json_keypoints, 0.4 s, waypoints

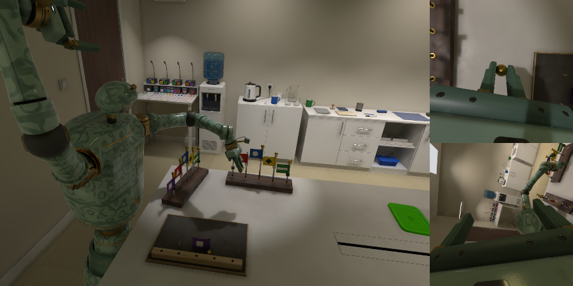R 207 -246 894, 25 95 -21, 46 -31 -84, 110. L 598 304 229, 43 -6 -90, -12 -99 0, 20. Base. Camera 685 -914 901, -17 90 -40, 98 20 3
{"right": {"points": [177.6, -359.5, 919.5, 177.7, -226.1, 948.6, 237.1, -265.9, 839.9]}, "left": {"points": [546.5, 310.9, 337.6, 595.2, 284.6, 229.4, 600.1, 323.9, 229.2]}, "base": [0.0, 0.0, 0.000]}

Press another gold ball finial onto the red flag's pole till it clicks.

{"right": {"points": [177.7, -359.7, 919.5, 177.8, -226.3, 948.5, 237.1, -266.2, 839.9]}, "left": {"points": [539.8, 449.7, 373.2, 591.2, 441.9, 264.6, 590.1, 462.3, 264.5]}}
